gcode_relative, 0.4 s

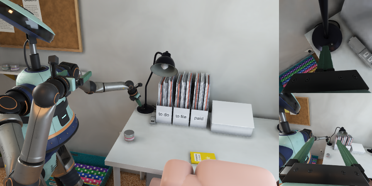R 300 -120 605, -12 99 -7, 99 12 0, 80. L 311 759 61, 23 45 -86, 88 -48 -1, 0. Camera 726 -875 892, -23 89 -40, 97 25 0

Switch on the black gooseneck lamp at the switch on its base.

T2 G91 G1 X6.5 Y5.2 Z-5.1
